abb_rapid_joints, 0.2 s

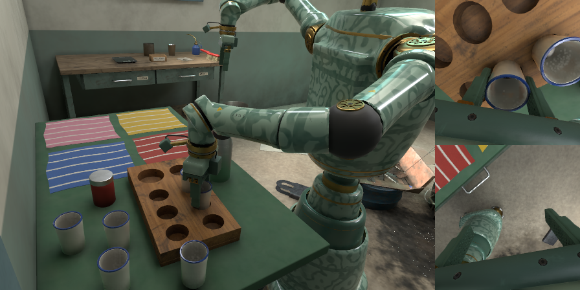R joints -8 122 11 117 -89 81 -173, 405 -388 1062, 5 0 -100, 0 -100 0, 110. L joints 81 40 -88 85 108 -97 50, 534 238 867, -1 -1 -100, -42 -91 1, 51. Torso joints 320. Base. Camera 581 804 1297, -13 -88 -45, -99 11 6
T_ROB_R: MoveAbsJ [-8.2,121.7,10.9,116.8,-89.3,80.6,-172.5], vmax, fine, tool0;
T_ROB_R: g_MoveTo 110.0;
T_ROB_L: MoveAbsJ [81.3,40.3,-87.6,84.9,108.1,-96.6,49.8], vmax, fine, tool0;
T_ROB_L: g_MoveTo 51.2;
Set_torso [320.0];
Set_base [0.0,0.0,0.0];

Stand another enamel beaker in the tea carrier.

T_ROB_R: MoveAbsJ [-8.4,121.8,11.0,116.7,-89.3,80.6,-172.5], vmax, fine, tool0;
T_ROB_L: MoveAbsJ [80.6,40.1,-87.6,84.5,107.3,-95.9,49.4], vmax, fine, tool0;
T_ROB_L: g_MoveTo 46.3;
